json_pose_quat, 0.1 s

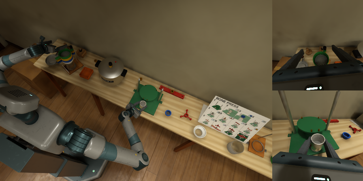R 591 -400 67, 82 -29 -50, -34 -94 0, 55. L 642 423 345, 81 14 -57, 17 -98 0, 128. Base. Camera 40 -532 1411, 43 16 -89, 44 -90 5
{"right": {"position": [0.591, -0.400, 0.067], "rotation": [0.085, 0.853, -0.148, 0.494], "gripper": 0.055}, "left": {"position": [0.642, 0.423, 0.345], "rotation": [0.040, -0.884, -0.077, -0.459], "gripper": 0.128}, "base": [0.000, 0.000, 0.000]}

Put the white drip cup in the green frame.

{"right": {"position": [0.596, -0.399, 0.056], "rotation": [0.083, 0.852, -0.149, 0.495], "gripper": 0.052}, "left": {"position": [0.642, 0.423, 0.344]}}
